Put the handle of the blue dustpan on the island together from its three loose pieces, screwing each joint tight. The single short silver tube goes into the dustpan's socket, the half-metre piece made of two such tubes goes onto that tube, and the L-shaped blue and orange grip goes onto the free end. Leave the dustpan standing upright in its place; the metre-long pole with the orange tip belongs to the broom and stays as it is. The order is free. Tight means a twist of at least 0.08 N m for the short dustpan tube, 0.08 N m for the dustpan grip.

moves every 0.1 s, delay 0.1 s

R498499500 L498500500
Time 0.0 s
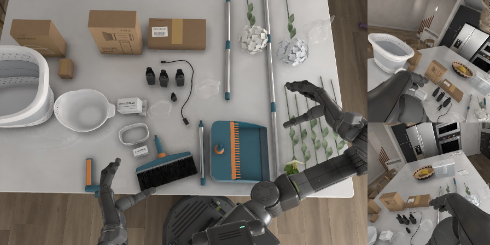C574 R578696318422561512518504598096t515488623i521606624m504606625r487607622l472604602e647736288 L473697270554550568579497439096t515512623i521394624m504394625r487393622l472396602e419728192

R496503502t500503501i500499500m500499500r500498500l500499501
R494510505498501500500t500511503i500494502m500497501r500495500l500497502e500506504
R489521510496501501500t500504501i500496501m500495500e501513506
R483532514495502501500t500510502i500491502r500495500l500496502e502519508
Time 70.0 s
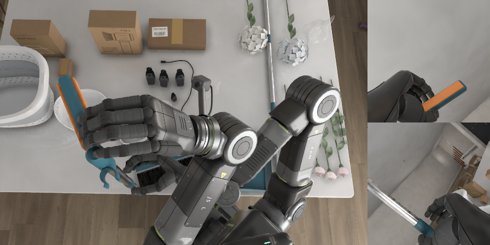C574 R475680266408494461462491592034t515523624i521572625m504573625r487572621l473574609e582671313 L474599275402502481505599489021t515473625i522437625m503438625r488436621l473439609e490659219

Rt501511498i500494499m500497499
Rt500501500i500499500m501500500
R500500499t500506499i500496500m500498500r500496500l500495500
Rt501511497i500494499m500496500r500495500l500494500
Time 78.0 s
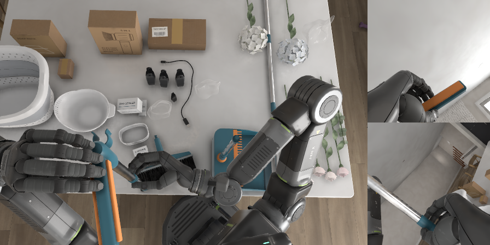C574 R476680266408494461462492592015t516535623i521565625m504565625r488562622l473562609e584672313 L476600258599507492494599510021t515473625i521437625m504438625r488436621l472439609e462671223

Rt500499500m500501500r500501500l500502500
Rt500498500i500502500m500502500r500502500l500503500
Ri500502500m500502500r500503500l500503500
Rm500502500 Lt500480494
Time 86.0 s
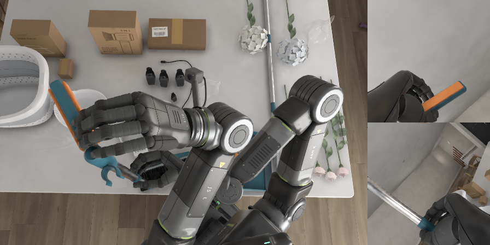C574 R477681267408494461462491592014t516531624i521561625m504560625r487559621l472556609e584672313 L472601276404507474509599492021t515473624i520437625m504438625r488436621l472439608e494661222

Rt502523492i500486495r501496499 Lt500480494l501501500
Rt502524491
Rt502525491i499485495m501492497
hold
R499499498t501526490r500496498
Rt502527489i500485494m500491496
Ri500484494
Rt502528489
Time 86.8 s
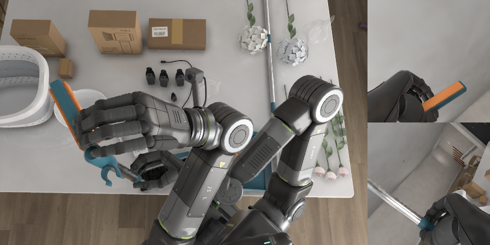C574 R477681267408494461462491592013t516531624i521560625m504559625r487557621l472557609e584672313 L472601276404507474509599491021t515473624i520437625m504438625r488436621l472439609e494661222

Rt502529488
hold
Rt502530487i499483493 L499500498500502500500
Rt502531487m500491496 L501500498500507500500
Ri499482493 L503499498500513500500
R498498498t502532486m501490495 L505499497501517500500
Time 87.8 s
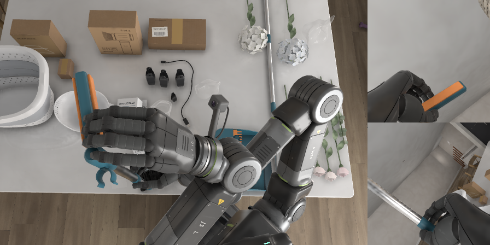C574 R477681267408494461462491592013t516532624i523560625m505559625r487557621l472557609e584672313 L475601276401506510505599489021t515473624i520437625m504437625r488436621l472439609e483657212

L504500496501520500500e478499483
R499499499 L504500495501519499500e478500483
L504499494500519499500
L504500494500520500500
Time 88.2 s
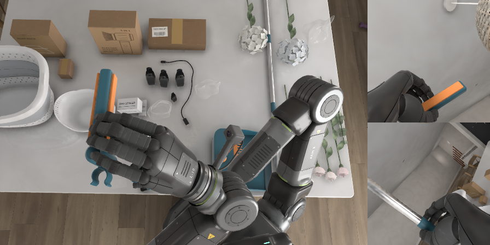C574 R477681267408494461462492592013t516531624i523560625m505558625r487557621l472557609e584672313 L478601276408506538502599489021t515473624i520437625m504437625r488436621l472439609e473656205

L503500494500520500500
L502500494500520500500
L503500494500520500500
R499499499 L503500494500520500500e476510489
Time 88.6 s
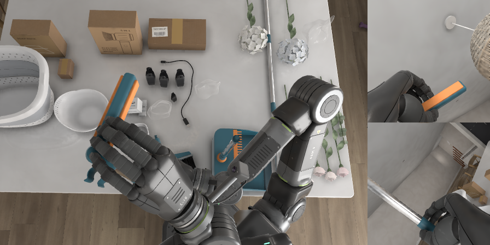C574 R477681267408494461462492592012t516532624i523560625m505558625r488557621l472557609e584672313 L481601274423506563498599489021t515473624i520437625m504437625r488436621l472439609e462659200

L502500494500520500500e477511489
L501500493500519500500e476513491
L501499493500520500500e477515493
Ri497481492m500492497 L501499493500520500500e478516493
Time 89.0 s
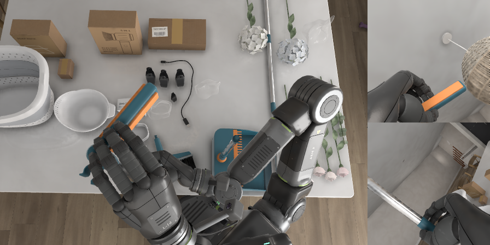C574 R477681267408494461462492592012t516532624i523560625m505558624r488557621l472557609e584672313 L483601272444505583495599490021t515473624i520436625m504437625r488436621l472439609e451664196

L500500493500520499500e478517494
L500500493500520499500e479518495
L500500493500520500500e480518496
L499500493500520500500e481519496
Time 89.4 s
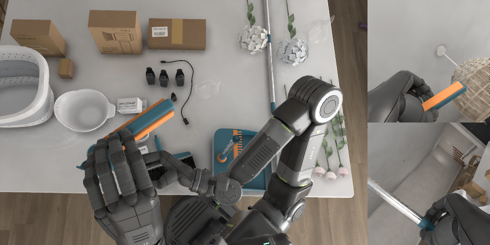C574 R477681267408494461462491592012t516532624i521560625m505558625r487557621l472557609e584672313 L484601270471506596493599492021t515473624i520437625m504437625r488436621l473439609e442671194

L498499493500520500500
R499499499 L498500494500520500500
L497499494500520500500
L497500494500520500500
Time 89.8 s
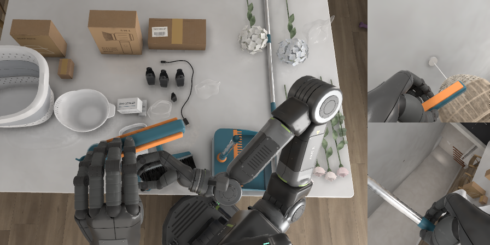C574 R476681267408494461462491592012t516532624i521560625m505558625r487557621l472557609e584672313 L485601267500505600490599495021t515473624i520437625m504437625r488436621l473439609e435679193

L497500494500519500500i500512496r500501500l499500500
L497500494499520500500
L497500494499520500500
L496499494500520500500
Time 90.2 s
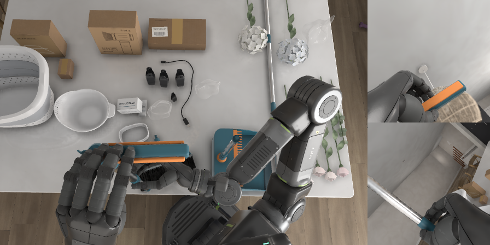C574 R476681267408494461462491592012t516532624i521560625m505558625r487557621l472557609e584672313 L484601265529506595489599497021t515473624i520436625m504437625r488436621l472438609e430686193

L496499495500520500500
L496500496500520500500
L496500496500520500500l501501500
L496500497500520500500
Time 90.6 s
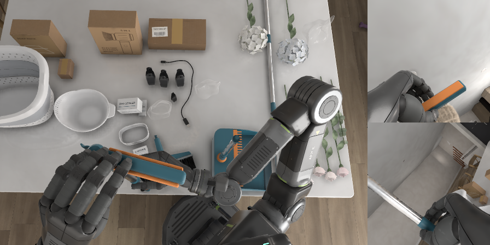C574 R476681267408494461462491592012t516532624i521560625m505558625r487557621l472557609e584672313 L483601262555505583489599501021t515473624i520436625m504437625r488436621l472438609e428692201

L496500496500520500500
L496500496500520500500
L495499497500520500500
L495499497500520500500
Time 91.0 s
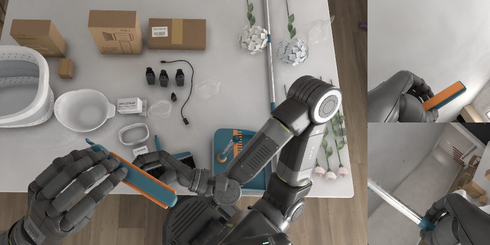C574 R476681267408494462462491592011t516532624i521559625m505558625r487557621l472557609e584672313 L482601260577505563491599504021t515473624i520437625m504437625r488436621l473439609e432698215

L495499497500520501500
L495499498500520501500
L495499498500520500500
L495499499499520500500
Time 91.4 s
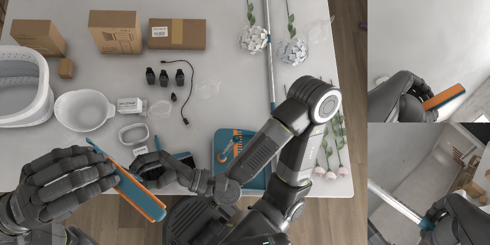C574 R476681267408494462462491592011t516533624i521559625m505558625r487557621l472557609e584672313 L479601258592505538492599507021t515473624i520437625m504437625r488436621l473439609e440697225

L496499499499518500500
Rt503527488i499482492m500492497l501496499 L496500499500515500500
Rt504519491i499486495l501498499 L498499498500510501500
Rm500495498l500498499 L499499498500505501500t502479494i500510497
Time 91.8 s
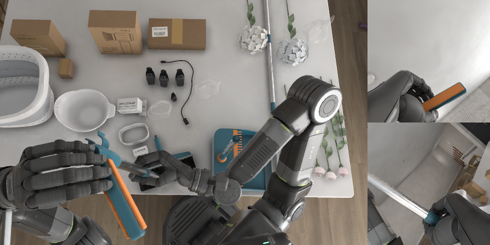C574 R476681267408494461462491592000t515547619i520553623m505552623r488554620l473555609e584672313 L477602258599505515494599508021t514474625i520437625m504438625r488436621l472439609e447694230

Rt504519490i500484494m500495498
Rt504520490i499483493m500494498
Rm500494498
Rt504521489i497483492m500493497
